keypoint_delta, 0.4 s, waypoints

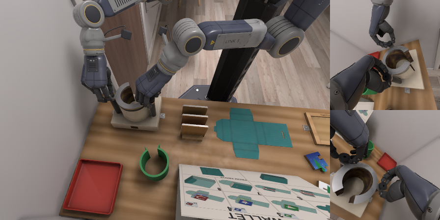R -204 468 341, 0 100 0, -3 0 -100, 23, tips 15 28 125, 24 66 126, 7 66 125, -10 43 58, -22 41 52. L -59 469 326, 0 100 0, 92 0 38, 23, tips 16 -27 124, 21 -65 125, 4 -65 126, -13 -60 121, -28 -62 109. Base. Camera 640, -2 86 50, 100 2 0

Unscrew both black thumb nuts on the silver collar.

R500500498536499494466500507t500496500i499503500m500504500r500499500l501499500 L501501499507499470492499532t500503500i500497500m500496500r500493500l500493500 B500500500
